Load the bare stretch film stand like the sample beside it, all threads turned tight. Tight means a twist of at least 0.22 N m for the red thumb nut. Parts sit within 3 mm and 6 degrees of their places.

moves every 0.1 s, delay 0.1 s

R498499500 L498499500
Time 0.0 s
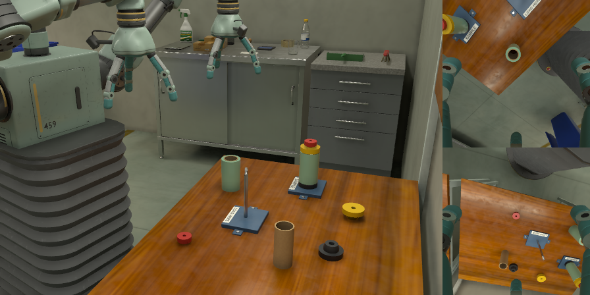C521 R453562501500600500560500580142t500418647i571541647m429541647e403517453 L505563571500600500440500420142t500582647i571459647m429459647e469504632

B501501503
B502502509
B504504519
B506506530
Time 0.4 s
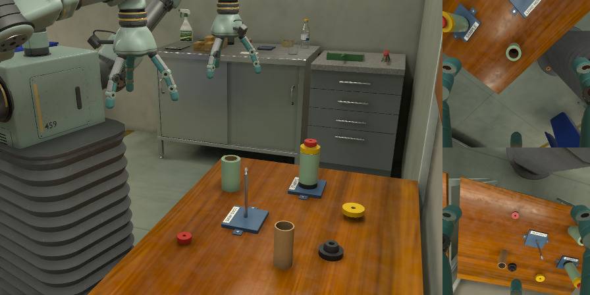C521 R454562502500600500559500581142t500418647i571541647m429541647e405517454 L505563572500600500441500419142t500582647i571459647m429459647e469504633

B508508540
L500499501 B509510549
B511512557
B512514565
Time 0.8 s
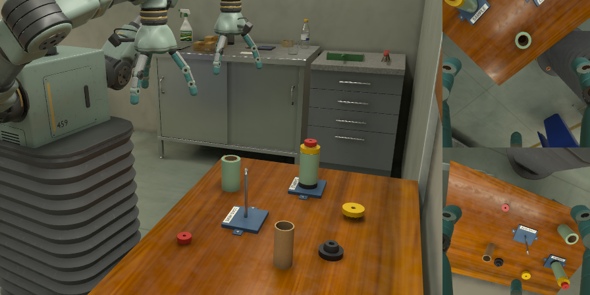C521 R465562513500600500548500587142t500418647i571541647m429541647e420517458 L507563589500600500451500413142t500582647i571459647m429459647e464504643

B513515571
B514516576
B515517581
B516518584
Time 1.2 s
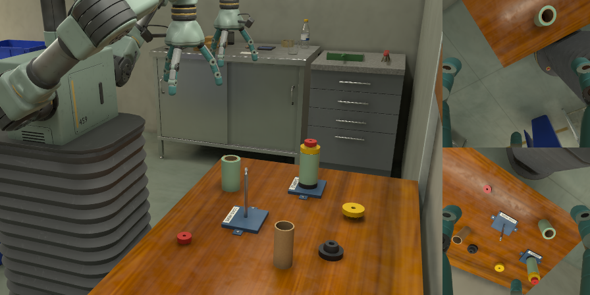C521 R480562535500600500530500595142t500418647i571541647m429541647e446517471 L506563617500600500470500405142t500582647i571459647m429459647e453504660

B516518586
B516518586
B516518586
B516518584
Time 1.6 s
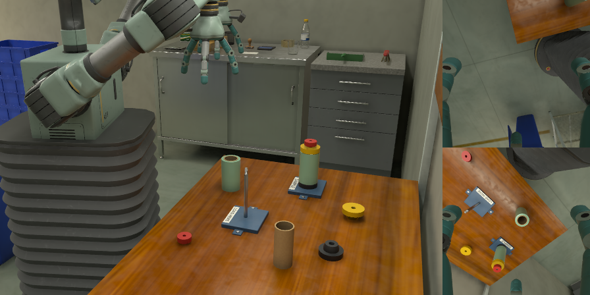C521 R492562563500600500506500600142t500418647i571541647m429541647e474516493 L497563650500600500494500400142t500582647i571459647m429459647e436504679

B515517581
B514516576
B513515571
B513514564
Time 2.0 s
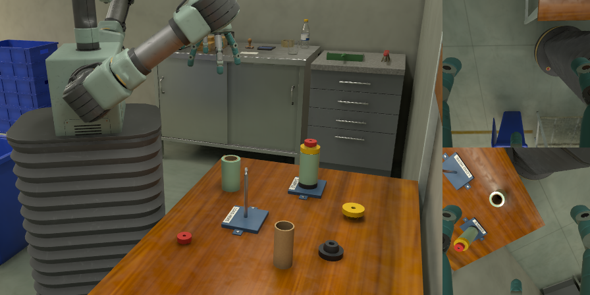C521 R497562588500600500486500599142t500418647i571541647m429541647e495516519 L484563674500600499514499401142t500582647i571459647m429459647e415504691

B511512557
B509510548
B507508539
B506506529
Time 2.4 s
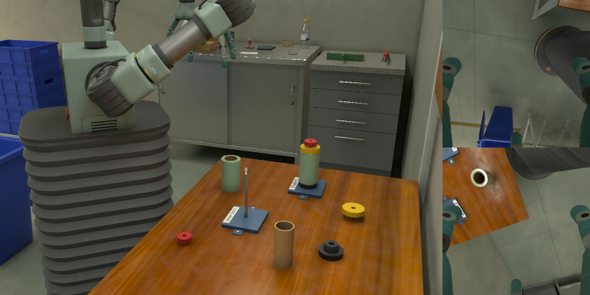C521 R496562612500600500468500595142t500418647i571541647m429541647e506517541 L468563694500600499532499405142t500582647i571459647m429459647e399504698

B504504520
B502501510
hold
hold
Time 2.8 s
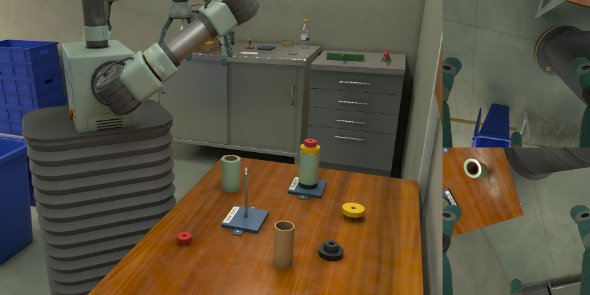C521 R495562618500600500463500593142t500418647i571541647m429541647e510517550 L463563698500600500537500407142t500582647i571459647m429459647e392504699

hold
hold
hold
R504504490501497500500t500507500i494497500m506497500
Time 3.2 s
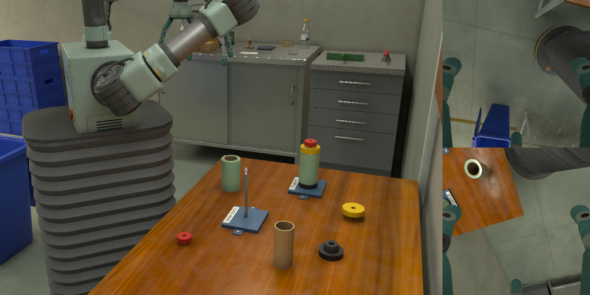C521 R495562617500600500463500593142t500418647i571541647m429541647e510517549 L464563698500600500536500407142t500582647i571459647m429459647e393504699

R511510478502494500500t500512500i490494500m510494500
R520519461503489500500t500511500i490494500m510494500
R528527448503484500500t500509499i491495499m509495499
R533532439504479500500t500506500i491495500m509495500
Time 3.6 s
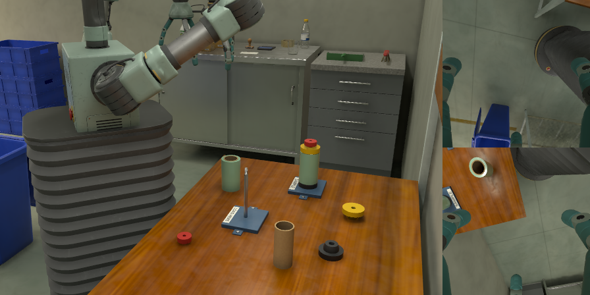C521 R498565613500600501459499591125t500429647i561535647m439535647e512519544 L463563698500600500537500407142t500582647i571459647m429459647e393504699

R535536434505473500500t500505500i490494500m510494500
R536537433507467501500t500505500i490494500m510494500
R537538432508462501500t500507500i490494500m510494500
R537537431509457503500t500508500i490494500m510494500
